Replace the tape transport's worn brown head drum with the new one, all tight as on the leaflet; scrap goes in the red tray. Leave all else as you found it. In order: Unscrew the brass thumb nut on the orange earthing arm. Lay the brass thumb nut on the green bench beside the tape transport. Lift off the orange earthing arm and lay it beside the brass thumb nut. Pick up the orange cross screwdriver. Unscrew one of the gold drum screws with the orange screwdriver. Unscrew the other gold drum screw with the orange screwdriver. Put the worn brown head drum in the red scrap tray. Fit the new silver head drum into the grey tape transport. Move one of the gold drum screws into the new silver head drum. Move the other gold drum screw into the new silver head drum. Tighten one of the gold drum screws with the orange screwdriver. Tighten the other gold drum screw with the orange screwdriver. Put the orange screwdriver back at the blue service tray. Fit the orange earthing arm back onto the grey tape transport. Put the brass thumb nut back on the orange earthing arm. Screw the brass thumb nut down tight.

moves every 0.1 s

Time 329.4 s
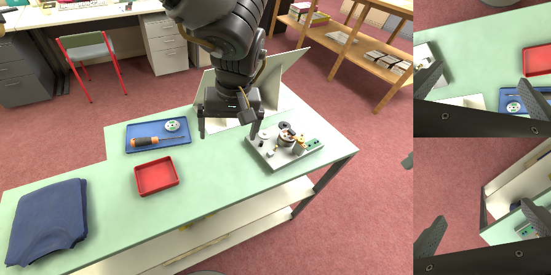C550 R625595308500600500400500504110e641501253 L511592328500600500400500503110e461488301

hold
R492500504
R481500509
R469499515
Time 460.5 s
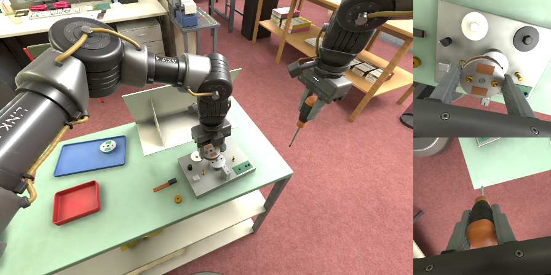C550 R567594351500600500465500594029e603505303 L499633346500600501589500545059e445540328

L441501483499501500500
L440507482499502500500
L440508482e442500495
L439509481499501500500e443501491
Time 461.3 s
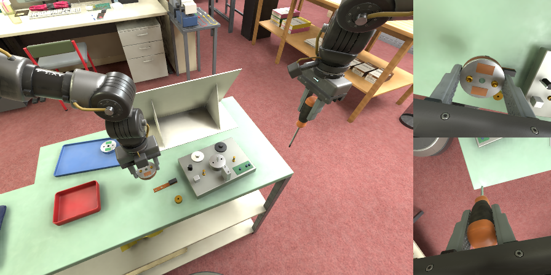C550 R567594351500600500465500594029e603505303 L447639331501600500591499542059e394542320

L440508482e447503470
L441508482500501501500e450502467
L442508482e452504463
L440508482500501500500e452505457
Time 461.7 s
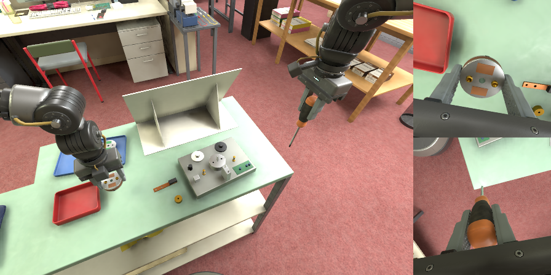C550 R567594351500600500465500594029e603505303 L420643323500600500591500541059e371544305

L443508483500502500500
L449507485
L457506487
L469504491
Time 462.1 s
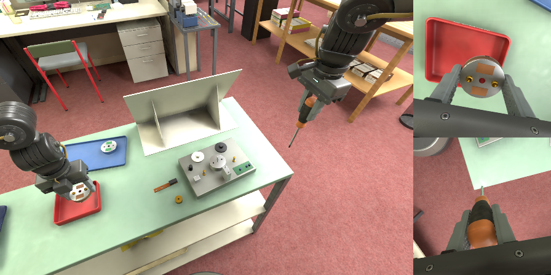C550 R568594351500600500465500594029e604505303 L398647317501600500592499539059e355547287

L477503493500501501500e486509478
L488503496
L496503499
L500502501
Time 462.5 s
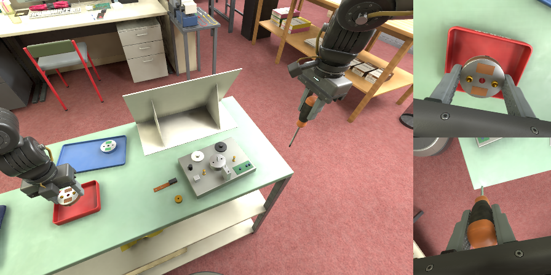C550 R568594351500600500465500594029e603505303 L392648315500600500592500538059e351549281

hold
hold
hold
L502510499
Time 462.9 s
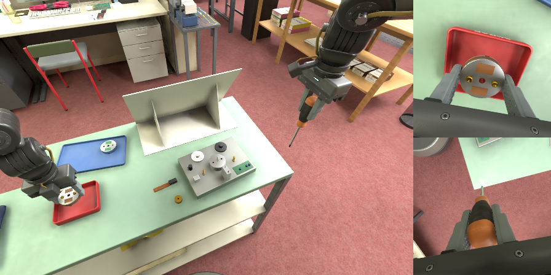C550 R567594351500600500465500594029e603505303 L392648315500600500592500538059e351549281

L504520499500499500500
L503524499
L501521500
L500513499
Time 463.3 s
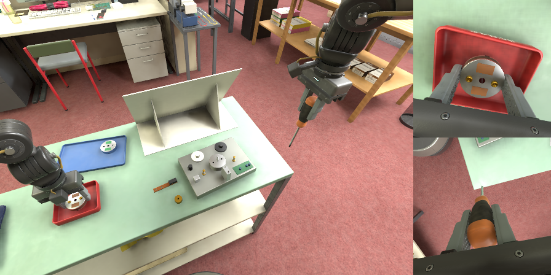C550 R567594351500600500465500594029e603505303 L393658314500600500592500539059e353554284

L500505499
hold
hold
hold
L500500500500500500511
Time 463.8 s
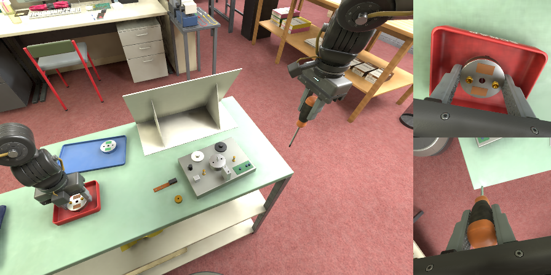C550 R567594351500600500465500594029e603505303 L393659314500600500592500539059e353555284

hold
hold
hold
L500493500
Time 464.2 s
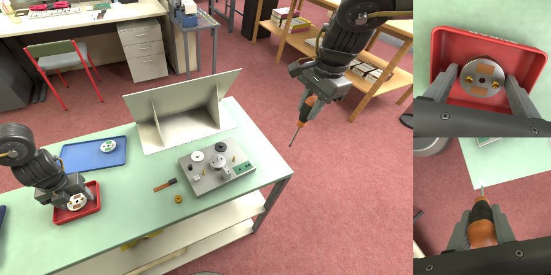C550 R567594351500600500465500594029e603505303 L393659314500600500592500539070e353555285

L500481500
L501474509500501500500
L503474525500503500500
L505482541499504500500e516488525
